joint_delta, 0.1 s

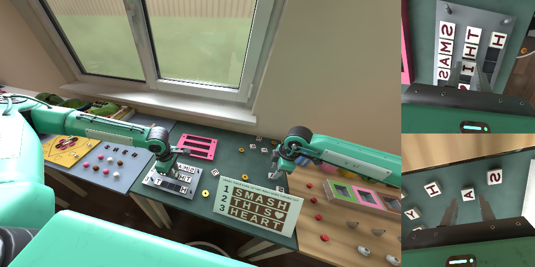R joints 81 52 -93 113 -99 83 -23, 522 -237 50, -1 -1 -100, -100 8 1, 40. L joints 98 56 -117 131 82 -63 -19, 416 202 48, 0 -16 -99, -100 8 -1, 27. Torso joints 592. Base. Camera 136 18 588, 71 16 -69, 22 -97 0

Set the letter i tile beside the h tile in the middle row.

R492500496497492492499500 L500477497494493482520490 B500500500
